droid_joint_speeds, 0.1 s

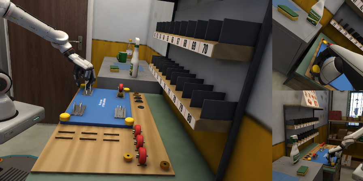R joints -61 -17 134 -52 47 55, 338 344 50, 2 0 -100, 95 32 2, 30, tips 21 36 177, 34 87 178, 9 88 178, -15 61 79, -32 59 72. Torso joints 338. Base. Camera 888 -692 423, -20 93 -31, 96 24 12

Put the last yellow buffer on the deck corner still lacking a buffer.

[0.00, 0.00, 0.00, 0.00, 0.00, 0.00, 0.89, -0.018, -0.084, 0.039, 0.008, 0.034, 0.012, 0.000, 0.025, 0.019, 0.000, 0.000, 0.000, 0.000, 0.000, 0.000, 0.000, 0.000, 0.000, 0.00]
